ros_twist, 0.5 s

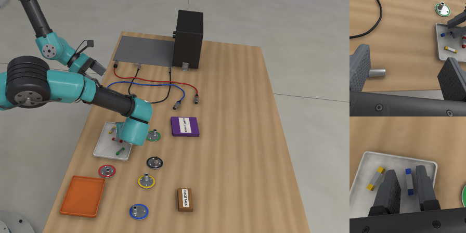R 712 -53 35, -7 82 -57, 100 9 -1, 25. L 604 141 135, 80 -32 -51, -34 -94 5, 94. Camera 636 -1131 949, 18 77 -62, 98 -16 9

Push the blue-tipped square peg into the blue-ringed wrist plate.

right_twist: {linear: {x: 0.000, y: 0.000, z: -0.014}, angular: {x: 0.00, y: 0.00, z: 0.00}}
right_gripper: {position: 0.018}
left_twist: {linear: {x: 0.000, y: 0.000, z: 0.000}, angular: {x: 0.00, y: 0.00, z: 0.00}}
left_gripper: {position: 0.094}
